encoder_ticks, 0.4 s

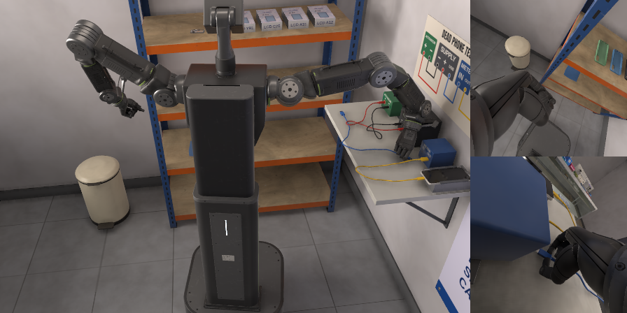R joints -36 109 -40 65 -38 75 -33, 139 -663 0, 3 10 -99, -94 35 0, 1, tips 15 28 89, 16 48 90, 6 37 60, -8 34 53, -18 33 48. L joints 14 136 -72 134 31 17 152, 273 393 113, 25 -78 -57, -52 -60 60, 0, tips 18 -37 68, 15 -40 105, 5 -37 63, -8 -33 56, -19 -32 50. Torso joints 714. Base. Camera -1220 -173 1026, 79 10 -60, 9 -99 -4
1641,3283,1588,2784,1611,2907,1676,1,15,28,89,16,48,90,6,37,60,-8,34,53,-18,33,48,2206,3598,1231,3573,2402,2238,3780,0,18,-37,68,15,-40,105,5,-37,63,-8,-33,56,-19,-32,50,714,0,0,2048

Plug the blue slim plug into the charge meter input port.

1641,3283,1588,2785,1611,2907,1676,0,16,38,84,18,38,86,6,37,56,-8,34,50,-17,33,45,2207,3597,1231,3573,2402,2237,3779,0,18,-37,68,15,-40,105,5,-37,63,-8,-34,56,-19,-32,51,714,0,0,2048
